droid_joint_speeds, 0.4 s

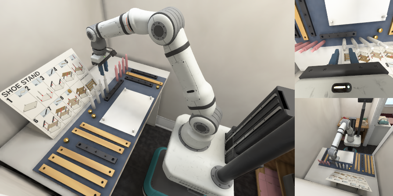R joints 12 33 82 0 65 -11, 646 -130 1044, -1 0 -100, 2 100 0, 31. Torso joints 503. Base. Camera 198 428 1572, 20 -65 -74, -93 -35 6

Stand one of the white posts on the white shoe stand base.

[-0.01, 0.03, -0.04, 0.00, 0.01, 0.01, 0.72, 0.000, 0.000, 0.000, 0.000]
